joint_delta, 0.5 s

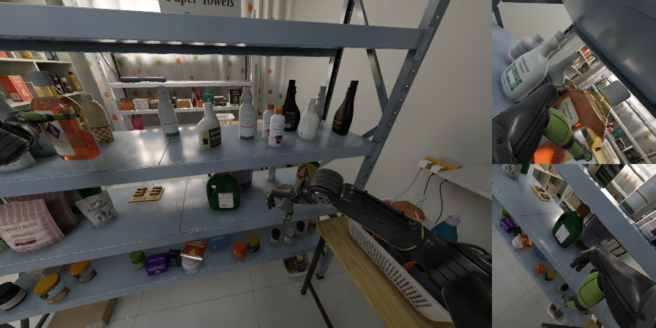R joints 58 50 -49 118 55 -77 31, 500 -168 1013, 8 2 -100, 91 41 8, 56, tips 15 11 124, 24 82 125, 6 83 125, -10 40 66, -22 39 59. L joints 81 61 -55 78 19 -42 142, 691 504 1315, 97 -25 0, -25 -97 0, 96, tips 14 18 120, 20 -112 120, 3 -112 123, -13 -111 119, -29 -107 100. Torso joints 440. Base. Head -7 30. Camera 116 -8 1434, 86 -11 -50, -12 -99 0

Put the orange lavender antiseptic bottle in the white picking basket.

R500501501501501500500499t500500500i500500500m500500500r500500500l501500499 L522505472500502503513500t501463505i500517505m502517502r502509503l500504502 B500500500
